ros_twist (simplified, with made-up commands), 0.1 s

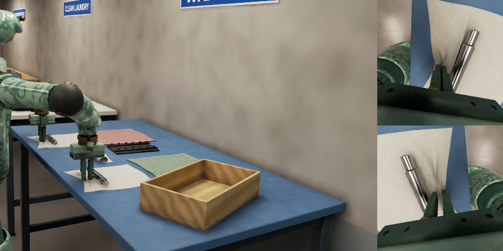R 368 -293 13, -1 0 -100, -100 0 1, 12. L 356 305 13, 1 0 -100, 100 -1 1, 2. Base. Camera -99 -1630 496, 54 82 -20, 84 -54 6

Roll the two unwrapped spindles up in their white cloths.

right_twist: {linear: {x: 0.000, y: 0.000, z: 0.000}, angular: {x: 0.00, y: 0.00, z: 0.00}}
right_gripper: {position: 0.009}
left_twist: {linear: {x: 0.000, y: 0.000, z: 0.000}, angular: {x: 0.00, y: 0.00, z: 0.00}}
left_gripper: {position: 0.004}
cmd_vel: {linear: {x: 0.000, y: 0.000}, angular: {z: 0.00}}
